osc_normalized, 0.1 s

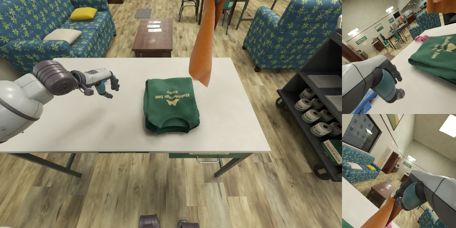R 722 -144 1300, 48 14 -86, 84 22 50, 0, tips 21 48 154, 31 64 155, 6 61 153. L 664 286 941, 17 -7 -98, -92 34 -18, 26, tips 21 -35 153, 30 -81 155, 6 -81 155. Base. Head 0 55. Camera 191 -2 1423, 57 0 -82, 0 -100 0

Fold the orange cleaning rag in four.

[0.000, 0.000, 0.000, 0.000, 0.000, 0.000, 1.00, 0.000, 0.000, 0.000, 0.000, 0.000, 0.000, 0.000, 0.000, 0.000, 0.000, 0.000, 0.000, 0.000, 0.000, 0.000, 0.56, 0.000, 0.000, 0.000, 0.000, 0.000, 0.000, 0.000, 0.000, 0.000, 0.016, 0.041, 0.000, 0.000, 0.000]
